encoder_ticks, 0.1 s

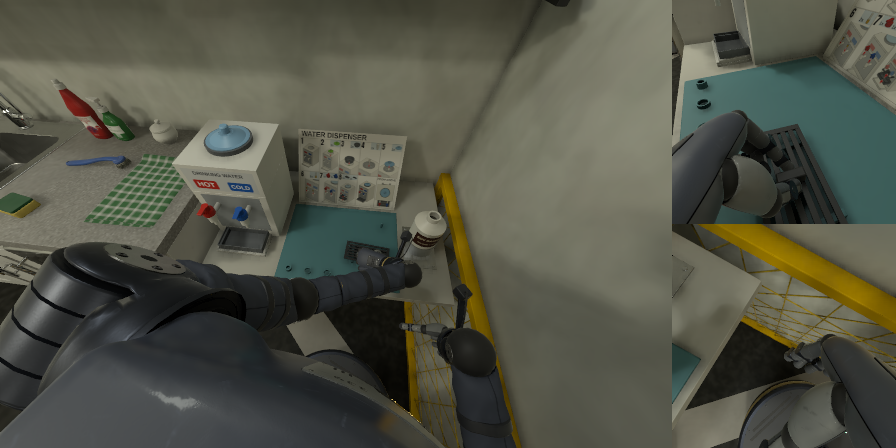R joints -14 14 -27 129 -2 -96 104, 326 -104 120, 6 58 -81, 36 -77 -53, 96, tips 15 -12 123, 21 106 124, 4 106 125, -13 107 122, -28 104 102. L joints 23 -5 -49 58 -32 -101 162, 519 121 39, 55 21 -81, 28 -96 -6, 1, tips 16 -34 124, 17 -56 126, 6 -44 71, -10 -40 63, -21 -39 57. Torso joints 782. Base. Head 28 54. Camera 115 34 763, 52 28 -81, 47 -88 0
1884,2206,1744,3513,2026,952,3235,96,15,-12,123,21,106,124,4,106,125,-13,107,122,-28,104,102,2313,1994,1493,2712,1679,899,3894,1,16,-34,124,17,-56,126,6,-44,71,-10,-40,63,-21,-39,57,782,0,0,2048,2367,2664

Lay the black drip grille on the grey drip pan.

1884,2205,1743,3515,2025,950,3235,96,15,-12,123,21,106,124,4,106,125,-13,107,122,-28,104,102,2313,2034,1469,2809,1706,839,3868,0,16,-40,122,17,-50,124,6,-44,68,-10,-40,61,-21,-40,55,781,0,0,2048,2366,2663
